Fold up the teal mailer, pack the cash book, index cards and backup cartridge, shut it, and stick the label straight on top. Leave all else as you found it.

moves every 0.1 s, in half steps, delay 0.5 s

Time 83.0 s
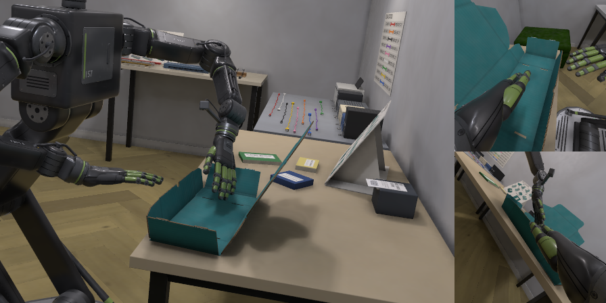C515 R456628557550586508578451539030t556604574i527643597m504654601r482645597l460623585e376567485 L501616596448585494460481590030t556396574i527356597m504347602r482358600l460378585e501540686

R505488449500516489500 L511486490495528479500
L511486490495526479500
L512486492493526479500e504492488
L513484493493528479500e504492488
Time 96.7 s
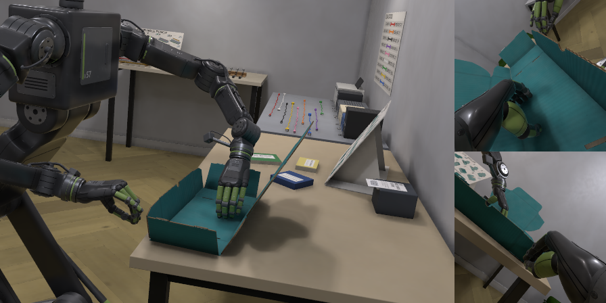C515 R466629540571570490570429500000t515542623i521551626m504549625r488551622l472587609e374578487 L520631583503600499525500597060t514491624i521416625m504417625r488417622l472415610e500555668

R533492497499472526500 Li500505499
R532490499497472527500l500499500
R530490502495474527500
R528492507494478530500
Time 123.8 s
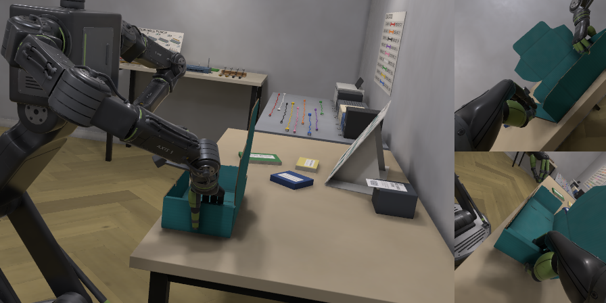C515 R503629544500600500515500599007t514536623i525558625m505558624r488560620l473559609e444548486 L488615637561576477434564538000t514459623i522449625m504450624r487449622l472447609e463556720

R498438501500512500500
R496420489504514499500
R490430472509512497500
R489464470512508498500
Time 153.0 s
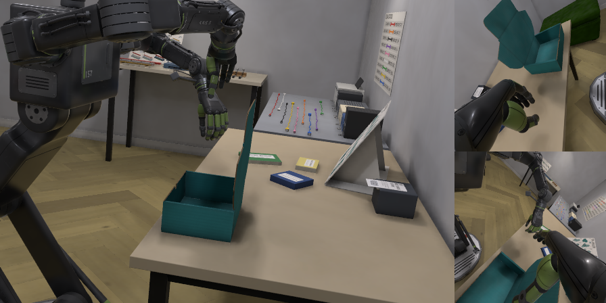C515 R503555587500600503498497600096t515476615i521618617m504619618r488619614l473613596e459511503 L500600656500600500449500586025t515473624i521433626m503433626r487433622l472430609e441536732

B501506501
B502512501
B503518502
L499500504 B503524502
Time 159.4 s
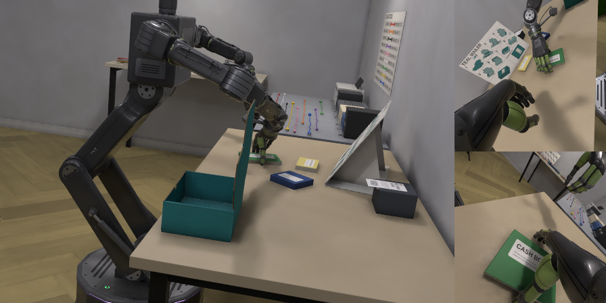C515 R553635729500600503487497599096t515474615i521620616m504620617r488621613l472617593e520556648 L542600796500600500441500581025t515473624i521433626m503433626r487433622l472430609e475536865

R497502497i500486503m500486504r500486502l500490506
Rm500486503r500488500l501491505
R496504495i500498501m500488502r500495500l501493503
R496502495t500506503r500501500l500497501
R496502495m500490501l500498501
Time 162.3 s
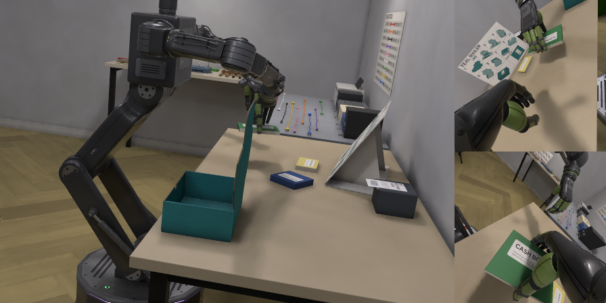C515 R547602724500600503495497600096t515484622i521602625m504601625r487601622l472595607e518535636 L543600794499600500442500581025t515473624i521433626m503433626r487433622l472430609e478536865

R472422474500510500500
R472424474501510502500e460460472
R470424475501510502500e460460476
R469424473500512500500e455464475
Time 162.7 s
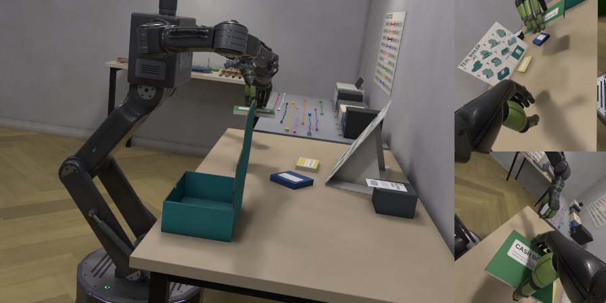C515 R541585718500600503503497600096t515484622i521602625m504601625r487601622l472595607e511523628 L543599794499600500442500581025t515473624i521433626m503433626r487433622l472430609e478536865

R470426468500512500500e451470475
R470428462500514500500
R468434456498516501500
R466442446498520501500t498528505r501495501
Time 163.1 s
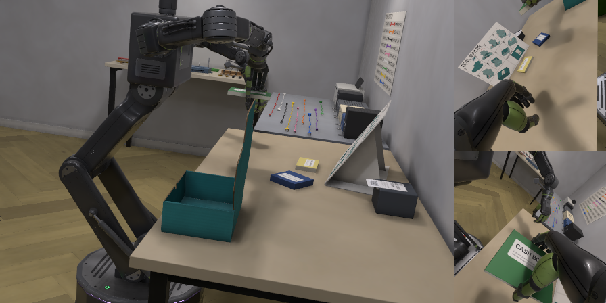C515 R535569713500600503511497599096t515484622i521600625m504600625r487600622l472595607e502514621 L543599794500600500442500581025t515473624i521433626m503433626r487433622l472430609e478536865

R465452438500522500500
R466464434500524500500
R467474431501526502500e418518467
R471484430500526500500
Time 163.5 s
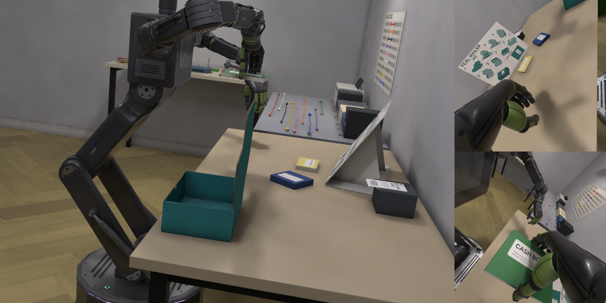C515 R529553706501600503521496598096t515484622i521600625m504600625r487600622l472595607e491508614 L543599794499600500442500581025t515473624i521433626m503433626r487433622l472430609e478536865

R473492429498526501500
R473496429498526501500
R474496431498526501500
R475498430498526501500
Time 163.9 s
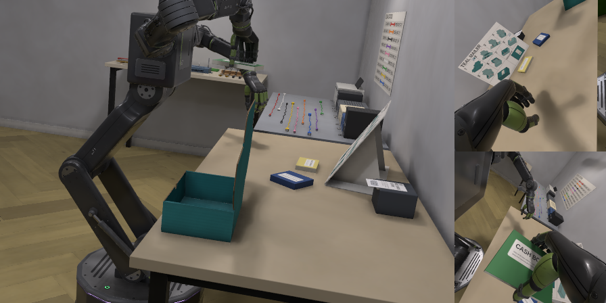C515 R522544692502600503538496592096t514484621i521600625m504600625r488600622l472595607e475509606 L543599794500600500442500581025t515473624i521433626m503433626r487433622l472430609e478536865

R477498428500526500500
R475498428500526500500
R475498430498526501500t500527506i500484503m500491500r500496501
R475496430498526501500
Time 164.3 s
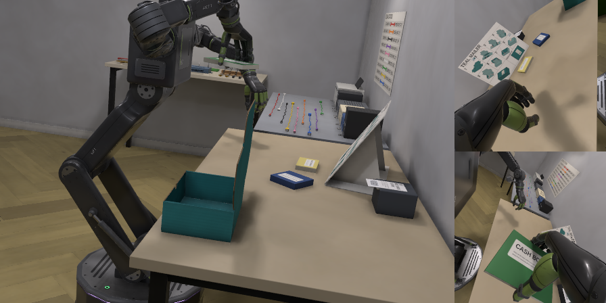C515 R515542676502600503556496583096t514484621i521600625m504600625r488600622l472595607e457517600 L543599794500600500442500581025t515473624i521433626m503433626r487433622l472430609e478536865

R477496430498526501500
R477498430498526501500e463546511
R477498430498526501500
R477496430500526500500
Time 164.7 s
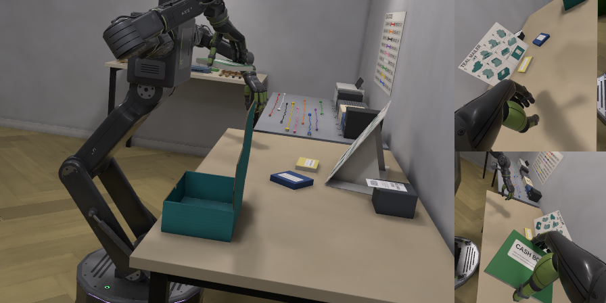C515 R510542660503600503572496569096t514484621i521600625m504600625r488600622l472595607e442529599 L543599794500600500442500581025t515473624i521433626m503433626r487433622l472430609e478536865

R477498430500526500500
R479502429498528501500
R479506427498526501500
R480514426498526501500e478530516
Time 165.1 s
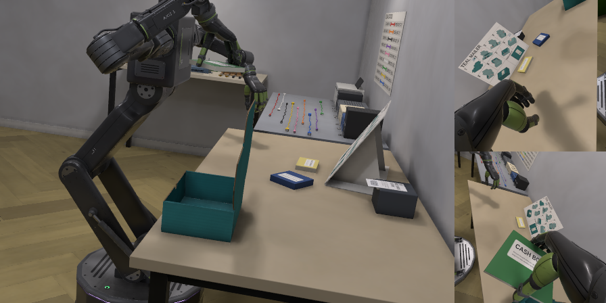C515 R504542644503600502585496553096t514483621i521601625m504600625r488601622l472595607e432539601 L543599794500600500442500581025t515473624i521433626m503433626r487433622l472430609e478535865

R485522427498526501500
R490532429500522500500
R491542433500520500500
R496552440498518501500e474528522
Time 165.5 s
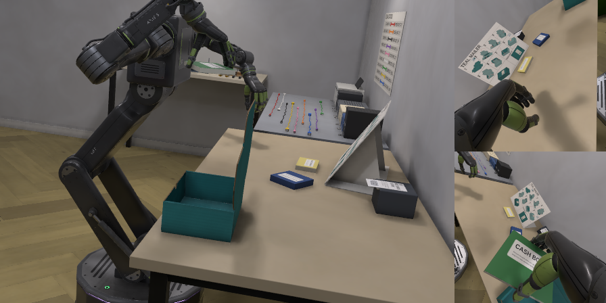C515 R499543628503600502594496534096t514483621i521601625m504600625r488601622l472595607e425547604 L543599794500600500442500581025t515473624i521433626m503433626r487433622l472430609e478535865

R502558446498516501500e478528521
R507562453499512498500e479524520
R508568457499510498500e479520520
R508568457500510500500e483518519
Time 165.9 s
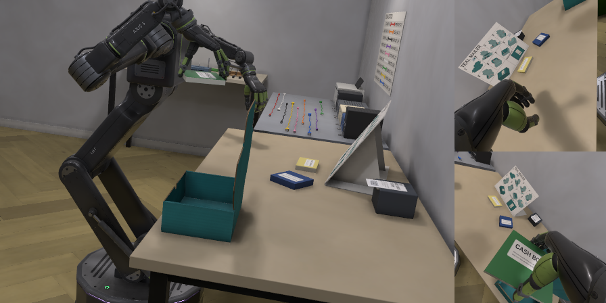C515 R495549612503600502599497517096t514483621i521601625m504600625r488601622l472595607e419553609 L543599794500600500442500581025t515473624i521433626m503433626r487433622l472430609e478535865

R509568459500510500500t501527506i499483502e488516515
R511568460497510499500e490516514
R509570459497510499500e494518513
R509568459500510500500
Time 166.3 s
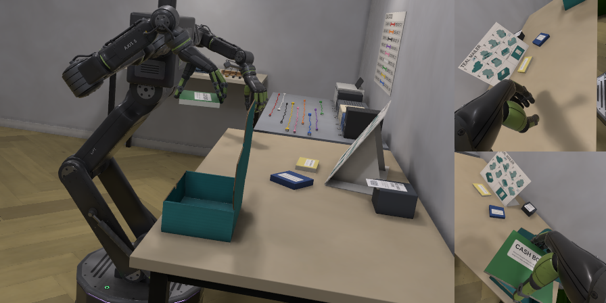C515 R495563600503600501600497506096t514483621i521601625m504600625r488601622l472595607e413559613 L543599794500600500442500581025t515473624i521433626m503433626r487433622l472430609e478536865

R509570459500510500500
R509568459499510498500e504512505
R511568460499510498500e510516503
R522566465499508498500e517510494
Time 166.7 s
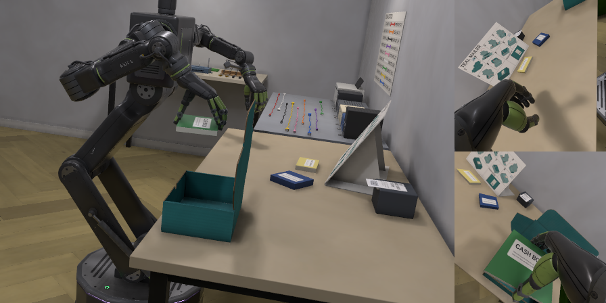C515 R497579590503600500600497498096t515483621i521600625m504600625r488600622l472595607e410563617 L543599794500600500442500581025t515473624i521433626m503433626r487433622l472430609e478536865

R530566470498506501500e523506488
R536564481t499527506r500497500e528508488
R537564491
R525566500
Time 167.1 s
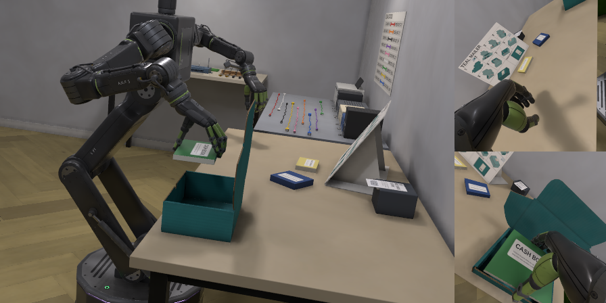C515 R498595581503600501600497491096t516483621i521600625m504600625r488600622l472595607e410565618 L543599794500600500442500581025t515473624i521433626m503433626r487433622l472430609e478535865

R511568502
R503560501e508524510
R501550502
R501544502t498527506r500496501
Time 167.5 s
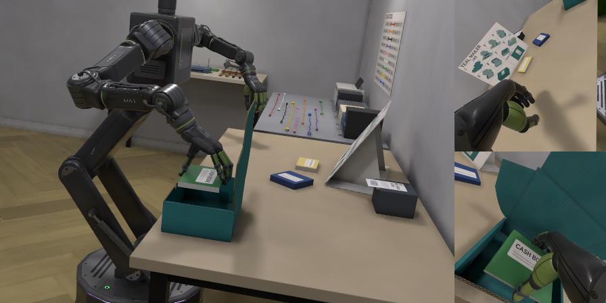C515 R504611575503600500599497488096t515483621i521600625m504600625r487600622l472595607e415567616 L543599794500600500442500581025t515473624i521433626m503433626r487433622l472430609e478536865

R503538501
R503522501e505516509
hold
hold
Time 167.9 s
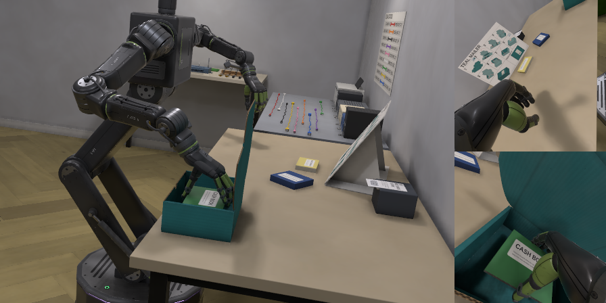C515 R506625575503600500599497488096t515483621i521600625m504600625r487600622l472595607e419570616 L543599794500600500442500581025t515473624i521433626m503433626r487433622l472430609e478536865

hold
hold
hold
R503496501 L503500503
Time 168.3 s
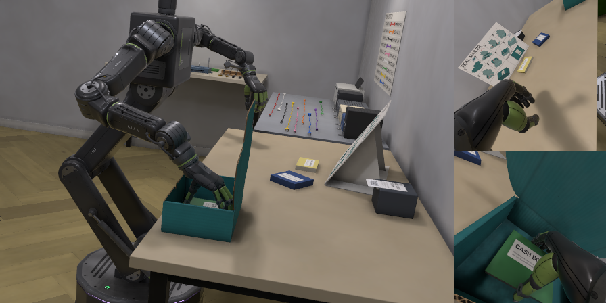C515 R506633575503600500599497488096t515483621i521600625m504600625r487600622l472595607e420574618 L543599794500600500442500581025t515473624i521433626m503433626r487433622l472430609e478536865

hold
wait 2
Rt499513504i500492502m500496500r500498500
Rt501500500i500499500m500499500r500500501
Rt500498499i500502500m500502500r500502500l500502499
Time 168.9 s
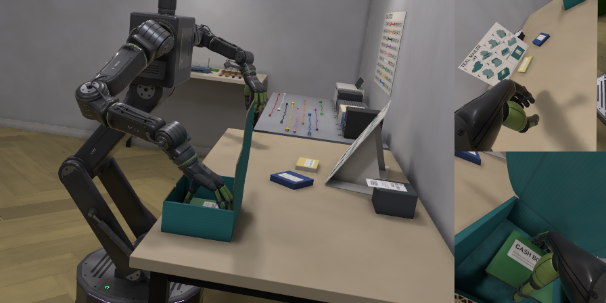C515 R506633575503600499599497488096t514483621i521600625m504600625r487600622l472595607e420574618 L543599794500600500442500581025t515473624i521433626m503433626r487433622l472430609e478536865

Rt500495497i500504499m500504500r500504500l500504498
Rt500495496i500511496m500511498r500509497l500509495
Rt500498498i500509497r500509497l499512493
R500500500t501504501i500505497m500506498
Rt500506503i500500499l499508495
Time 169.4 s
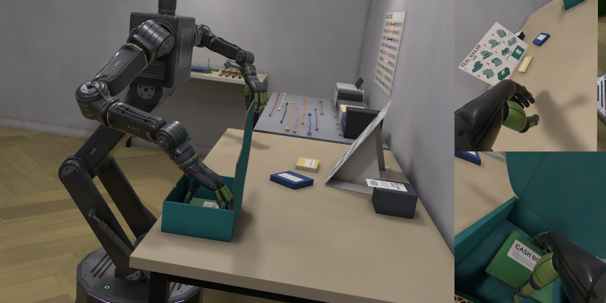C515 R507632575503600500599497488096t515481621i521600625m504600625r487601622l472595607e420574618 L543599794500600500442500581025t515473624i521433626m503433626r487433622l472430609e478536865

Rt499505503i500499500l499506496
Rt495503501l500504497
Rt500502500l499504497
Rt503502500
